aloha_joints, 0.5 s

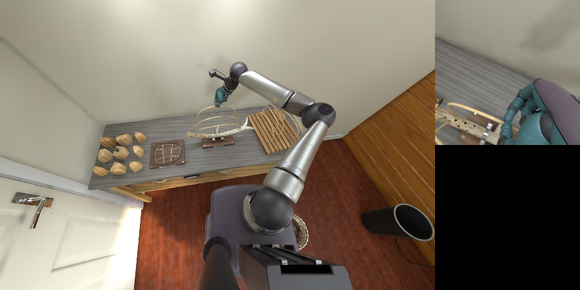R joints 35 79 91 82 105 -69 -133, 593 162 274, -43 30 -85, 90 18 -39, 0, tips 18 36 107, 19 51 109, 7 45 63, -10 43 56, -22 41 51. Torso joints 796. Base. Head 0 60. Camera 10 153 865, 50 0 -87, 0 -100 0
[0.605, 1.385, 1.588, 1.440, 1.840, -1.203, -2.316, 0.00, 0.018, 0.036, 0.107, 0.019, 0.051, 0.109, 0.007, 0.045, 0.063, -0.010, 0.043, 0.056, -0.022, 0.041, 0.051, 0.796, 0.000, 0.000, 0.000, 0.001, 1.048]

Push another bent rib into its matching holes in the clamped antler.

[0.584, 1.401, 1.591, 1.385, 1.892, -1.260, -2.351, 0.00, 0.018, 0.042, 0.104, 0.020, 0.046, 0.105, 0.007, 0.044, 0.063, -0.010, 0.043, 0.056, -0.021, 0.041, 0.051, 0.796, 0.000, 0.000, 0.000, 0.001, 1.047]
